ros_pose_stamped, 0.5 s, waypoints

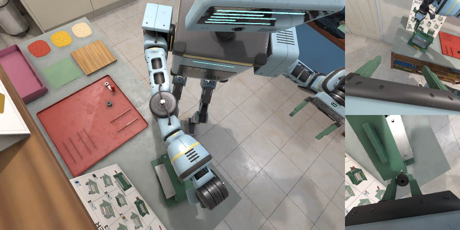R 644 -6 179, 0 -1 -100, -35 94 -1, 31. L 367 368 352, 58 -52 -62, -67 -75 1, 110. Base. Camera 664 -170 947, -41 4 -91, -10 99 9
right_pose: {position: {x: 0.6442, y: -0.0061, z: 0.1787}, orientation: {x: 0.178, y: -0.984, z: 0.004, w: 0.000}}
right_gripper: {position: 0.0308}
left_pose: {position: {x: 0.3666, y: 0.3679, z: 0.3516}, orientation: {x: 0.843, y: -0.319, z: 0.404, w: 0.158}}
left_gripper: {position: 0.1100}
base: {forward: 0.0000, left: 0.0000, turn_left: 0.000}

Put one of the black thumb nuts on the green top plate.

right_pose: {position: {x: 0.6401, y: -0.0081, z: 0.1708}, orientation: {x: 0.177, y: -0.984, z: 0.004, w: -0.001}}
right_gripper: {position: 0.0000}
left_pose: {position: {x: 0.3661, y: 0.3676, z: 0.3518}, orientation: {x: 0.843, y: -0.319, z: 0.402, w: 0.158}}
base: {forward: -0.0001, left: 0.0001, turn_left: 0.000}
